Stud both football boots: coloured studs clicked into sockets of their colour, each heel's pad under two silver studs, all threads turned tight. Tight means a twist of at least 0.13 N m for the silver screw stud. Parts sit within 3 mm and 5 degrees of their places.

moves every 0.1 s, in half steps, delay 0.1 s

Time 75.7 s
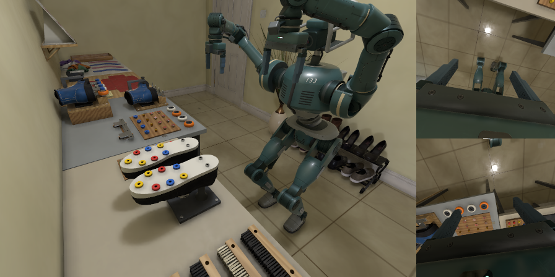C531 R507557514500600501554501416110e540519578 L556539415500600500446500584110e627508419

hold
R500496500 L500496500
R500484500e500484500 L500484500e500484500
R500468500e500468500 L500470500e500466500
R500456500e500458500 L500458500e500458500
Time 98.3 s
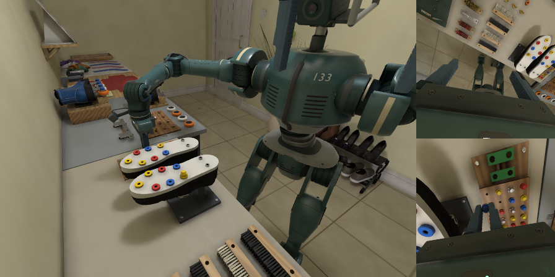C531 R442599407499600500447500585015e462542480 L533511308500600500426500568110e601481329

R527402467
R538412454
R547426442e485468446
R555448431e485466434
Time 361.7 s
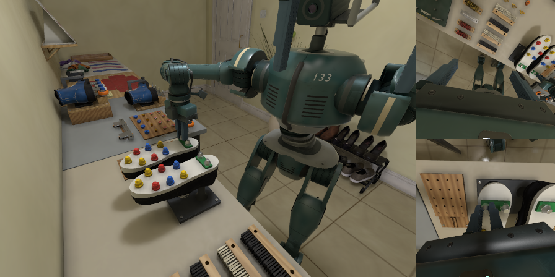C531 R477589402500600500565500424016e460548475 L533511308500600500426500568110e601481330

R502500499502606499500
R502500499502608499500
R502500499500606500500
R502500499500606500500
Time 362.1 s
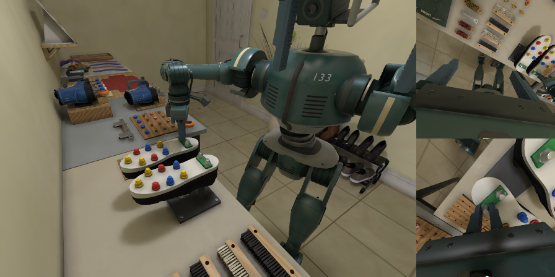C531 R477589402500600500491500400016e460548474 L533511308500600500426500568110e601481330

R502500499502606499500e499494498
R502500499502606499500
R502500499500606500500
R502500499500606500500
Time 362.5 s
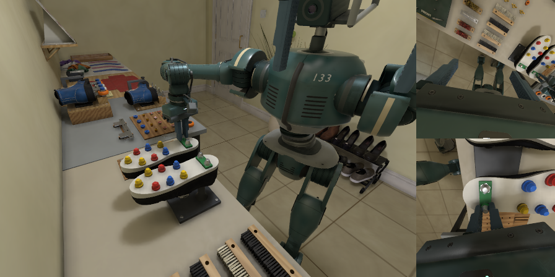C531 R477589402500600500416500446016e460548474 L533511308500600500426500568110e601481330

R502500499500606500500
R502500499500606500500
R502500499500606500500
R502500499502604499500e499494498
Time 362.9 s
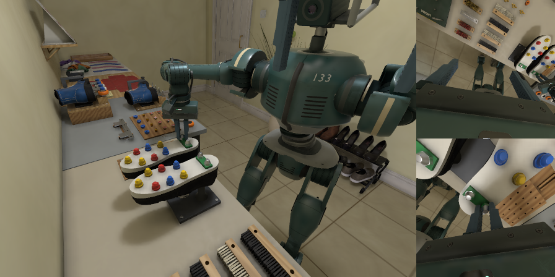C531 R477589402499600500403499523016e460548474 L533511308500600500426500568110e601481330

R502500499502606499500
R499500498500608500500
R499500498500606500500
R500500500500604500500
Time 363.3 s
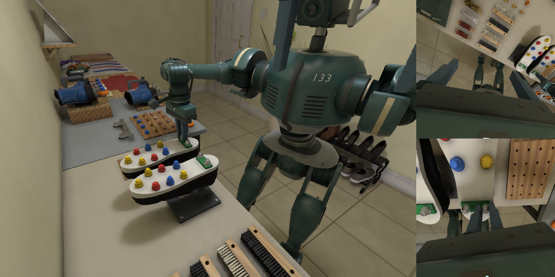C531 R477589402499600500441500581016e460547474 L533511308500600500426500568110e601481330

R500500500500606500500
R500500500500606500500
R500500500500606500500
R500500500500604500500e500494497
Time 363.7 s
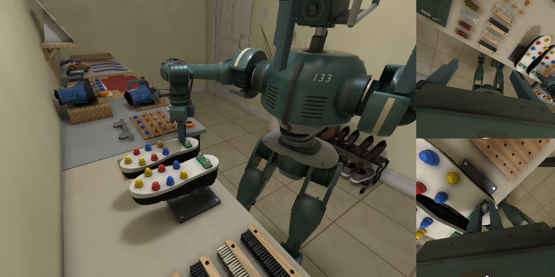C531 R477589402499600500527500596016e460548474 L533511308500600500426500568110e601481330

R500500500502598499500
R500500500499564498500
hold
hold
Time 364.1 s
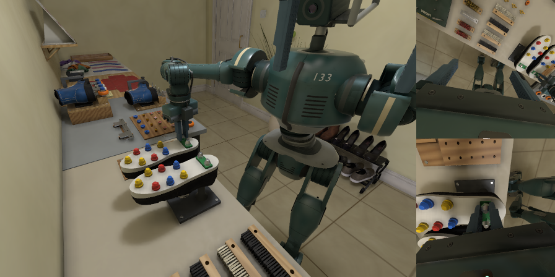C531 R477589402500600499575501566016e460547475 L533511308500600500426500568110e601481330

hold
R500500500500500500510
hold
hold
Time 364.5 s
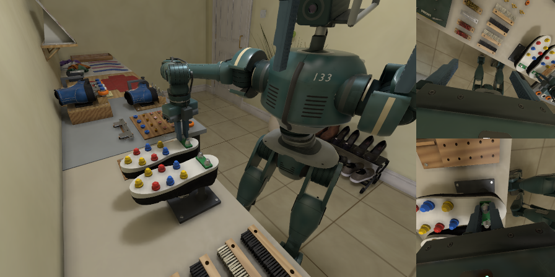C531 R477589402499600500575501566025e460547475 L533511308500600500426500568110e601481330

hold
R500500500500476500500
R500500500500432500500
R500500500500404500500
